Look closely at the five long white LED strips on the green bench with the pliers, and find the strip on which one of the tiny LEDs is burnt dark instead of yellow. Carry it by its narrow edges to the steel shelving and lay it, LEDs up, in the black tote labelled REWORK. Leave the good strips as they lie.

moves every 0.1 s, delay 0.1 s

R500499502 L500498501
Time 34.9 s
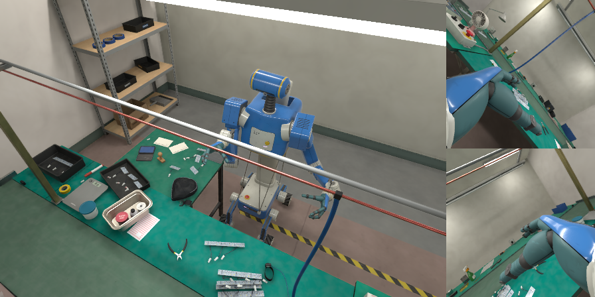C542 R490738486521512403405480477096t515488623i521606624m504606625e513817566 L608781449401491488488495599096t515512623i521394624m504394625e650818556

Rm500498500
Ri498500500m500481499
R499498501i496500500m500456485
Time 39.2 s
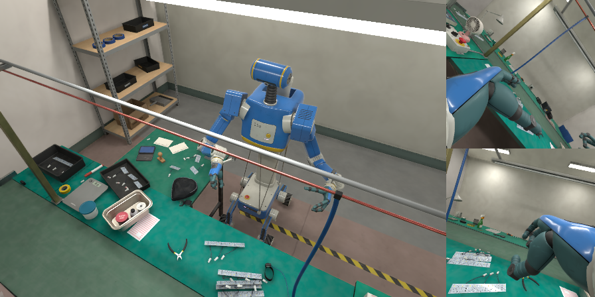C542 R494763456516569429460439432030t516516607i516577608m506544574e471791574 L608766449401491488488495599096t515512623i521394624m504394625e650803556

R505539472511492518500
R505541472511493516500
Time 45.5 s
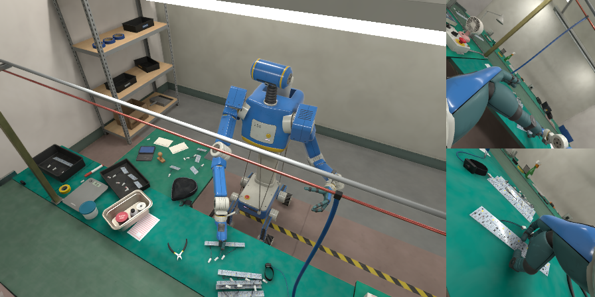C542 R498825418499599486494486401013t517527607i518566607m506544563e496762530 L608766448401491488488495599096t515512623i521394624m504394625e650803556

R499471502
R500465503 L500498502
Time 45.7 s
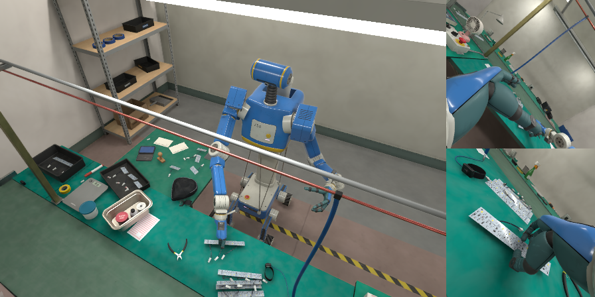C542 R498821418499599486494486401013t517527607i518565607m506545563e493762531 L608766448401491488488495599096t515512623i521394624m504394625e650803556

R496461508499501500500e474495508
R491458516498503501500
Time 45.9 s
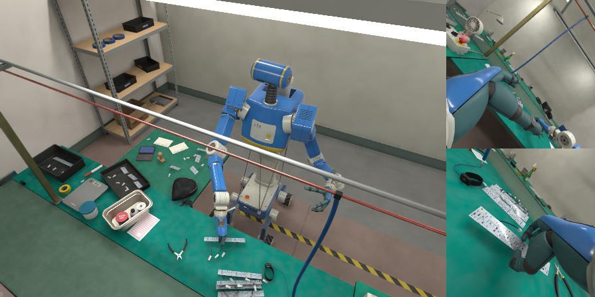C542 R498811419499599486493486401013t517527607i518565607m506545563e486761533 L608766448401491488488495599096t515512623i521394624m504394625e651803556

R484464528497504502500
R478474539496505502500
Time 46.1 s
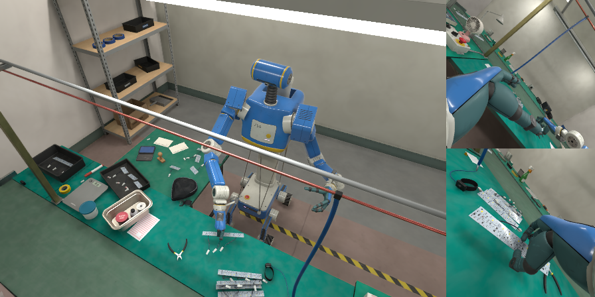C542 R495803425497599483490483402013t517527607i518565607m506545563e477762538 L608766448401491488488495599096t515512623i521394624m504394625e651803556

R473485546495507502500
R472492549494507502500
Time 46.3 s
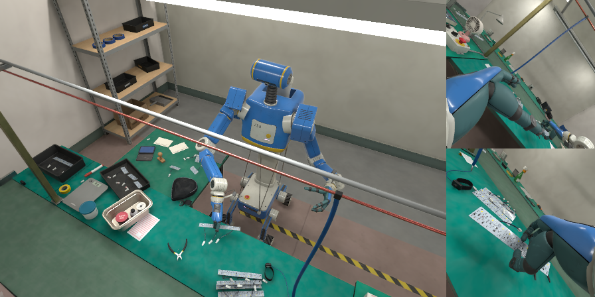C542 R490800431495598481487480403013t517527607i518565607m506545563e473764542 L608766449401491488488495599096t515512623i521394624m504394625e651803556

R472496550494507502500
R472497549494507503500
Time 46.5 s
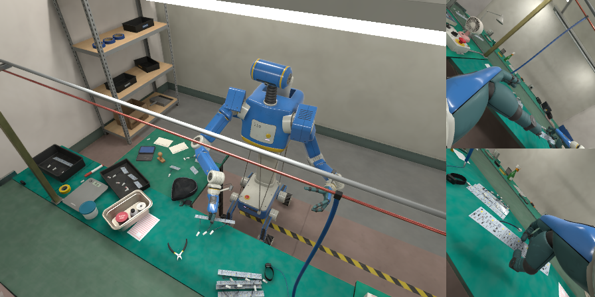C542 R483799444491597475481474405013t517527607i518565607m506545563e462770557 L608766449401491488488495599096t515512623i521394624m504394625e651803556

R472497548494507503500e477511548
R471497549494507503500e479508550
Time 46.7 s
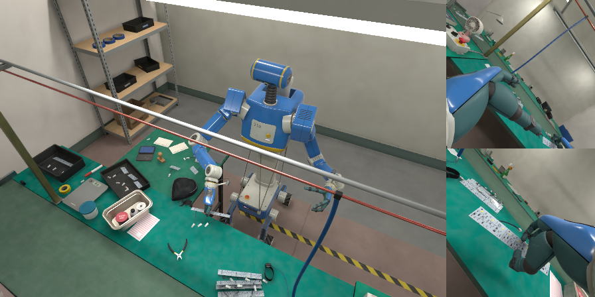C542 R476798454488595471477469408013t517527607i518565607m506545563e457773568 L608766449401491488488495599096t515512623i521394624m504394625e651803556

R471497549495507503500e483506551
R472497549495508502500e487505551
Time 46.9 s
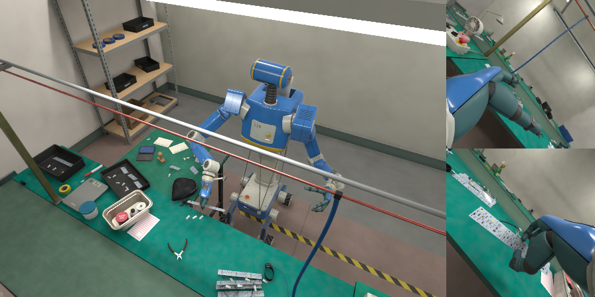C542 R472798461485594469474466410013t517527607i518565607m506545563e455774573 L608766449401491488488495599096t515512623i521394624m504394625e651803556

R472497549494508502500e489503552
R472497549494507503500
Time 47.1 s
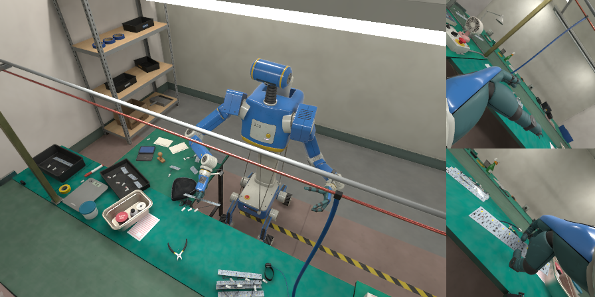C542 R464797474481592465468461414013t517527607i518565607m506545563e450775590 L608766449401491488488495599096t515512623i521394624m504394625e651803556

R472496548494507503500
R472496548494507503500t500508496i500496499
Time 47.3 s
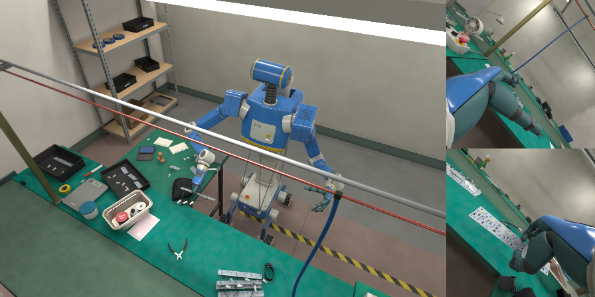C542 R459797481478590463466457416013t517527607i518565607m506545563e450775596 L608766449401491488488495599096t515512623i521394624m504394625e651803556

R472497548495508503500
R473497547495508503500e503489552
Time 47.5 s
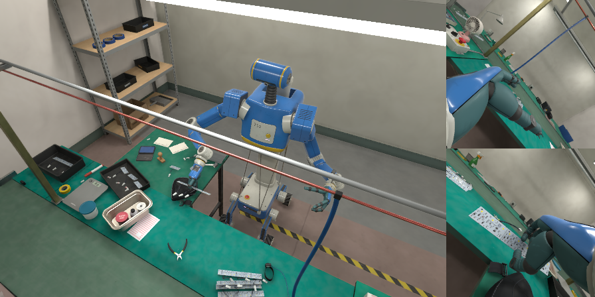C542 R451796494474588460461452421013t517528607i517566607m506545563e449774613 L608766449401491488488495599096t515512623i521394624m504394625e651803556

R472496548494507503500e506486553
R473496548494507503500e509485552
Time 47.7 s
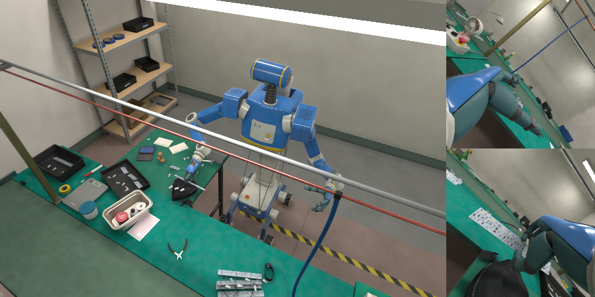C542 R446795501470586458459449424013t517528607i517566607m506545563e449772619 L608766449401491488488495599096t515512623i521394624m504394625e651803556

R473497548494508503500e513486550
R473497547494508503500
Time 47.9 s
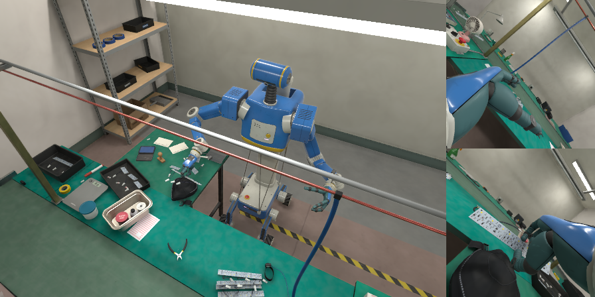C542 R440795512467583456456445429013t517528607i517566607m506545563e451769631 L607766449401491488488495599096t515512623i521394624m504394625e651803556

R473497547494507503500
R472497548494507503500
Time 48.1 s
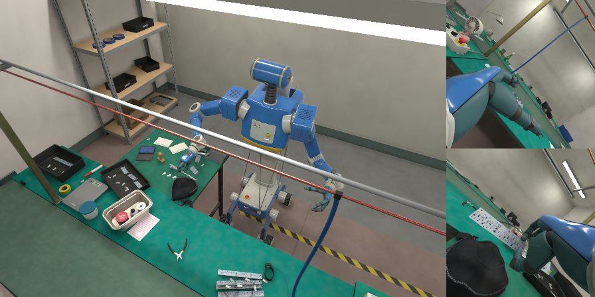C542 R434794521463580454454441434013t517528607i517566607m506545563e455766641 L607766449401491488488495599096t515512623i521394624m504394625e651803556

R475497544495507503500
R478497539495507503500e527499530
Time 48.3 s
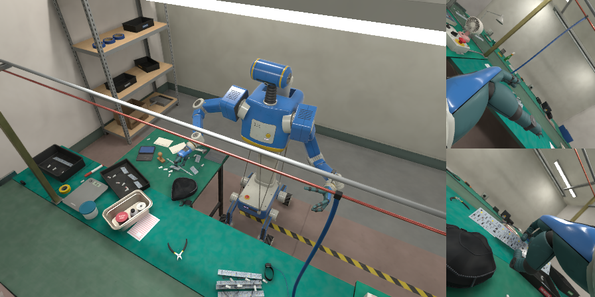C542 R427793533458577452451436440013t516528607i517566607m506545563e463763654 L607766449401491488488495599096t515512623i521394624m504394625e651803556

R481497534496506502500
R484498528497505502500
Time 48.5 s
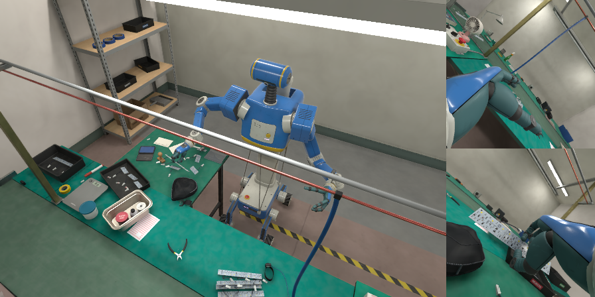C542 R423793539455575452450434444013t516528607i517566607m506545563e466763657 L607766449401491488488495599096t515512623i521394624m504394625e651803556

R490498518498503502500
R496499507
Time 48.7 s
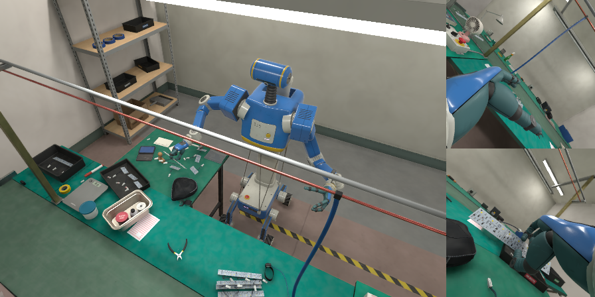C542 R420793544453574452449433446013t516528607i517566607m506545563e470763662 L607766449401491488488495599096t515512623i521394624m504394625e650803556

hold
hold
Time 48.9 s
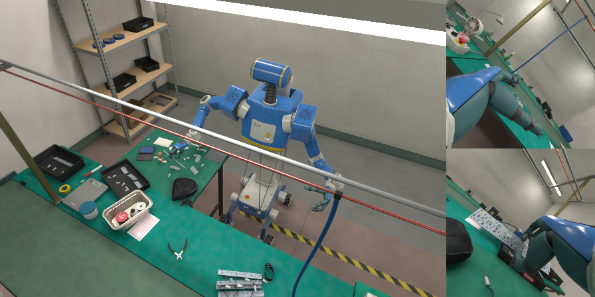C542 R419793545452573451449432447013t516528607i517566607m506545563e472764663 L607766449401491488488495599096t515512623i521394624m504394625e650803556

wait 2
R501498501
R502497500
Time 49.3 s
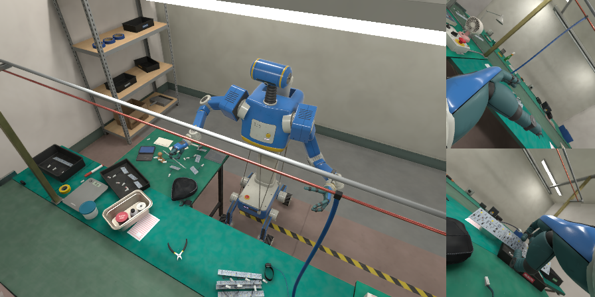C542 R419793545452573452449432447013t516528607i517566607m506545563e472764663 L607766449401491488488495599096t515512623i521394624m504394625e650803556

hold
hold
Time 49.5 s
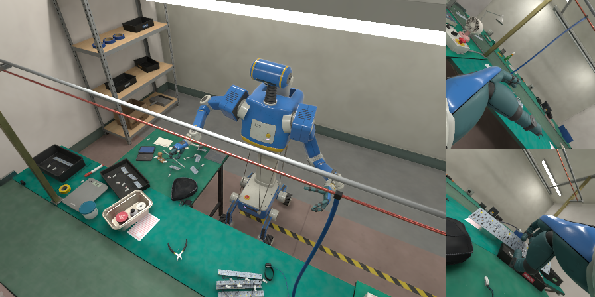C542 R419792545452573452449432447013t516528607i517566607m506545563e472764663 L607766449401491488488495599096t515512623i521394624m504394625e651803556

hold
B498500500
B490502500
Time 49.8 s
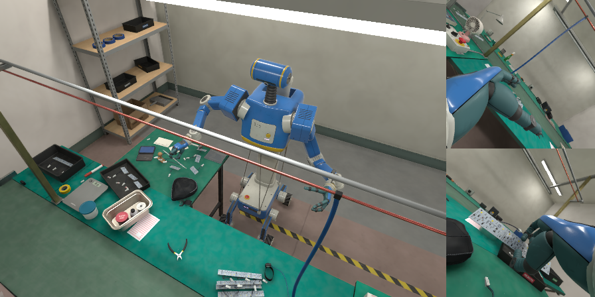C542 R420793545452573452449432447013t516528607i517566607m506545563e472764663 L607766449401491488488495599096t515512623i521394624m504394625e651803556

Rt502507496 B477504500
R503497503499500500500 B462507500
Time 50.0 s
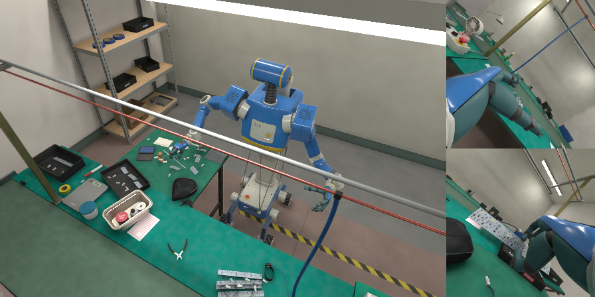C542 R420793546453574452449432447013t516528607i517566607m506545563e473764664 L608766449401491488488495599096t515512623i521394624m504394625e651803557

B451508500
B444510500
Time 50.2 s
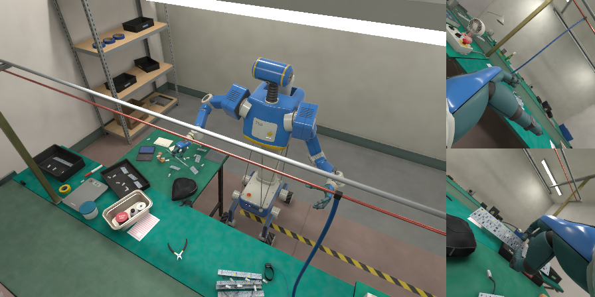C542 R426793554453574451449432447013t518528606i517566607m506545563e481764675 L614766458401491488488495599096t515512623i521394624m504394625e660803567

B441510500
B443510500
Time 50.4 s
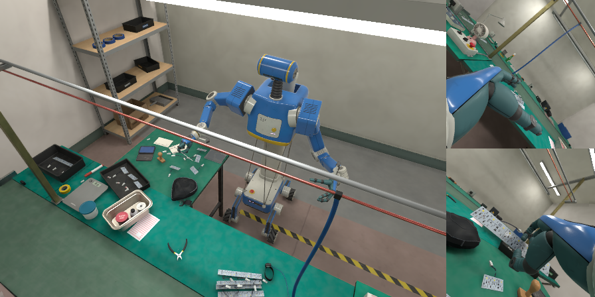C542 R433793562453573451449432447013t518528606i517566607m506545563e485764680 L621766466401491488488495599096t515512623i521394624m504394625e664803572

B449508500
B459507500
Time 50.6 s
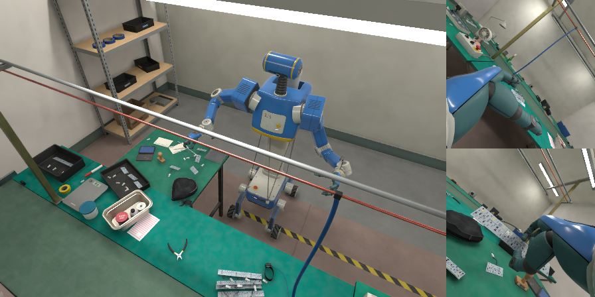C542 R443792574453573451449432447013t518528606i517566607m506545563e497764694 L631766478401491488488495599096t515512623i521394624m504394625e675803586

B472504500
B486502500
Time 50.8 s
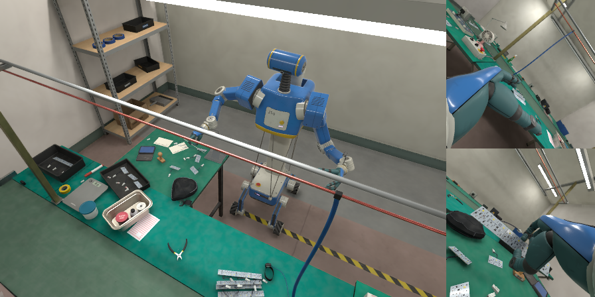C542 R448792581452573451449432447013t518528606i517566607m506545563e501764699 L636766485401490488488495599096t515512623i521394624m504394625e679803592

B495496498
B496487493
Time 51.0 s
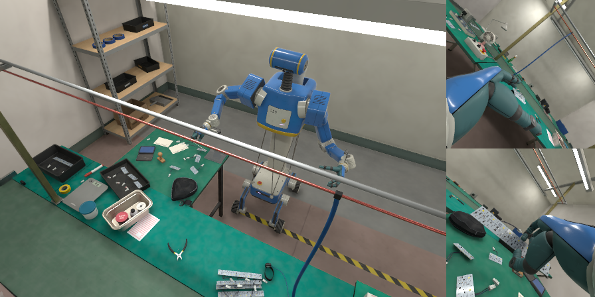C542 R449792583452573451449432447013t518528606i517566607m506545563e501764700 L637766487401490488488495599096t515512623i521394624m504394625e679803593

B491476487
B486466482
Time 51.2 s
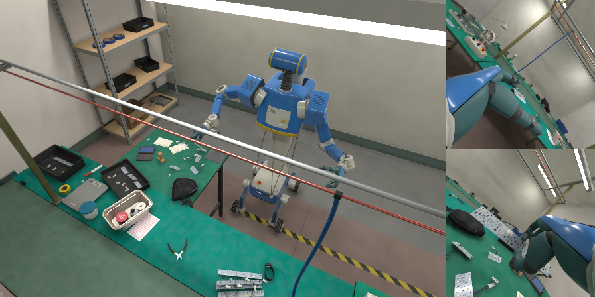C542 R447792585452573452449432447013t518528606i517566607m506545563e499764706 L633767486401490489489494599096t515512623i521394624m504394625e675803595

B481456477
B477448473
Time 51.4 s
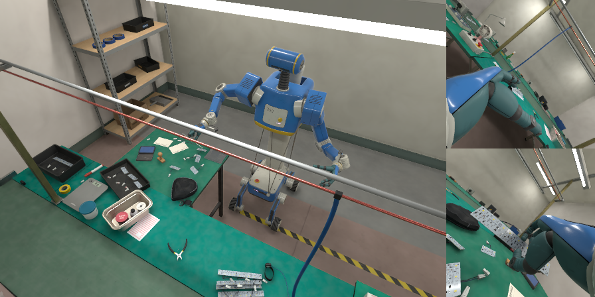C542 R442792594451573453448432449013t518528606i517566607m506545563e498764711 L627767491401490491492495599096t515512623i521394624m504394625e672803597

B475444470
B474441467
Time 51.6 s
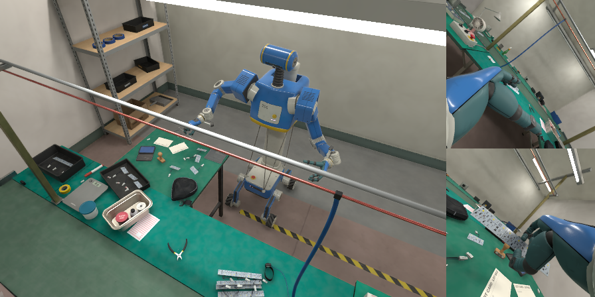C542 R430793615449573456445432452013t518528606i517566607m506545563e492764732 L609766503401491496497495600096t515512623i521394624m504394625e659803608

B473440467
B473440467
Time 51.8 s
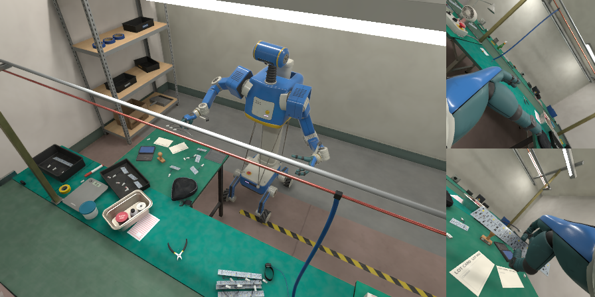C542 R421793635447573458442432455013t518528606i517566607m506545563e488764749 L594766514400491501502495600096t515512623i521394624m504394625e649803617

B475444469
B477448471
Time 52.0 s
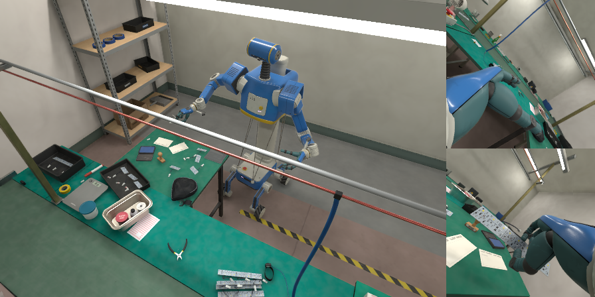C542 R415793650445573460441432457013t518528606i517566607m506545563e487764757 L584766523401491505505495600096t515512623i521394624m504394625e644803621

B480454475
B484463480
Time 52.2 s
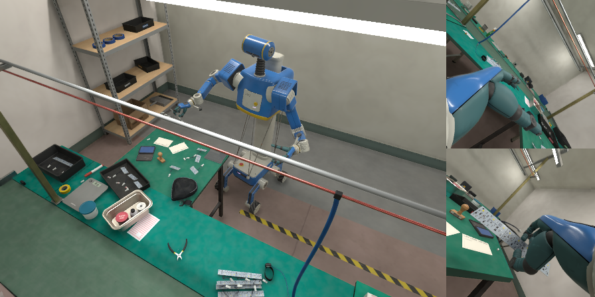C542 R408793668444573462439432459013t518528606i517566607m506545563e485764772 L571766534401491509510495599096t515512623i521394624m504394625e636803629

B488472485
B492482490
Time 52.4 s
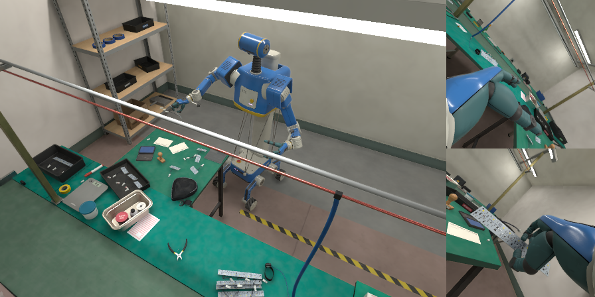C542 R403793682443573464438432461013t518528606i517566607m506545563e484764783 L562765543401491512513495599096t515512623i521394624m504394625e630803635

B497492496
R502497497 B502495497
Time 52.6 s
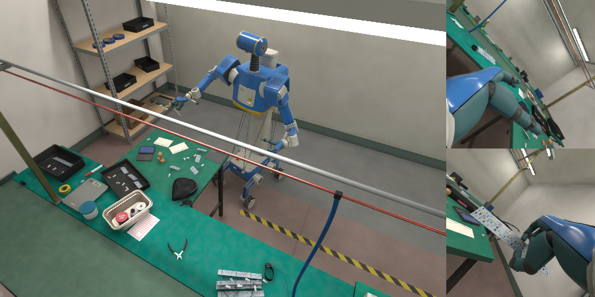C542 R401793690442573465437432462013t518528606i517566607m506545563e483764789 L558766548401491514514495599096t515512623i521394624m504394625e627803639

B505489492
B508479486
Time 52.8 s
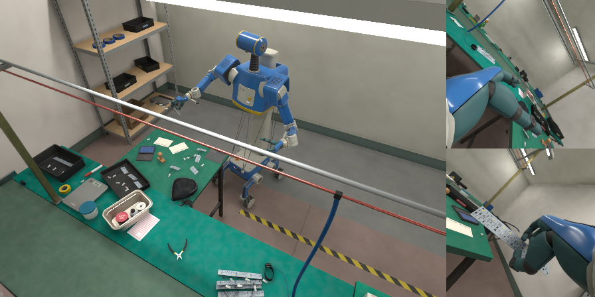C542 R401792690441573465437432462013t518528606i517566607m506545563e483764789 L557766547401491514514495599096t515512623i521394624m504394625e627803639

B510470481
B513463476
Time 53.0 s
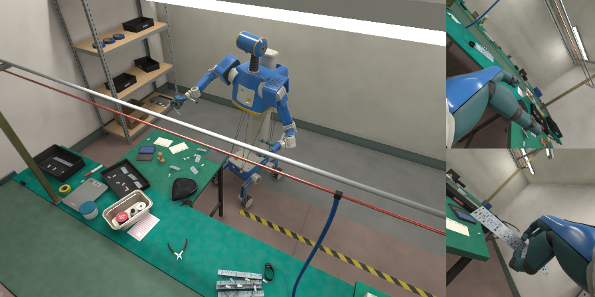C542 R397791694440573467437432464013t518528606i517566607m506545563e479764795 L550767548402490517517495598096t515512623i521394624m504394625e618803640

B515456471
B517450467
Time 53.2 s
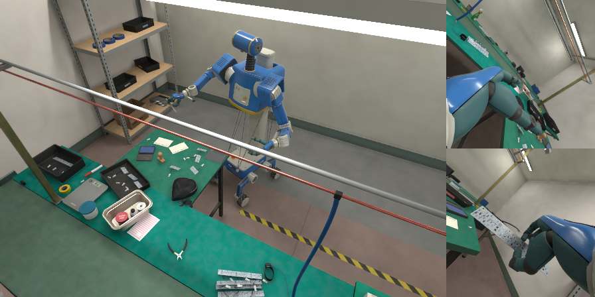C542 R391792703439573469435432466013t518528606i517566607m506545563e477764798 L539766552402490519520495598096t515512623i521394624m504394625e613803641

B519445463
B520441460
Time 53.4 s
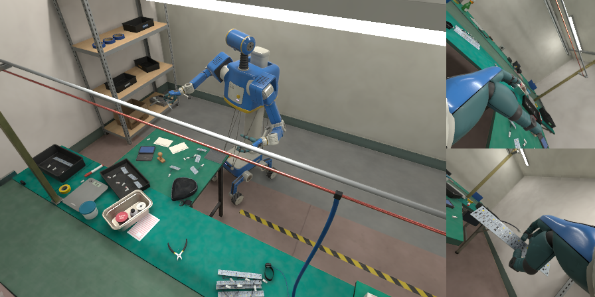C542 R378792720438573473433432470013t518528606i517566607m506545563e470764812 L517766560404491525526495596096t515512623i521394624m504394625e593803645

B521437458
B521435457
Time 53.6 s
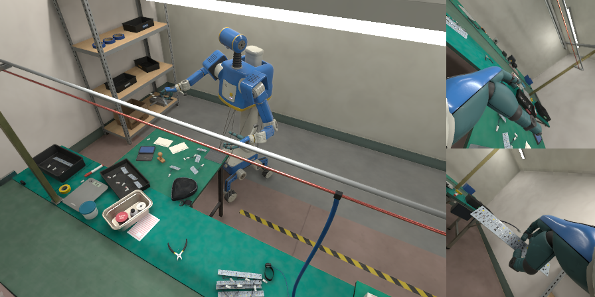C542 R370792732437573475432432473013t518528606i517566607m506545563e467764818 L501766567405490530530495595096t515512623i521394624m504394625e585803646

B522433455
B523431454
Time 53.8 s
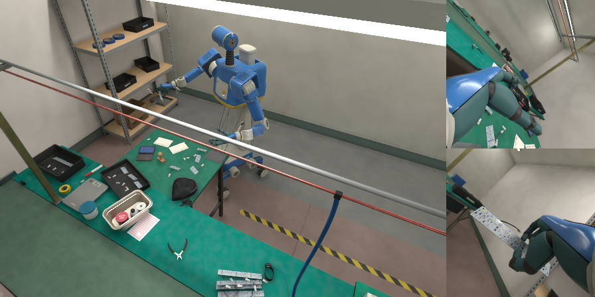C542 R357792756435573481430432479013t518528606i517566607m506545563e459764837 L474766580408491537538495592096t515512623i521394624m504394625e560803654

B522433455
B521435456
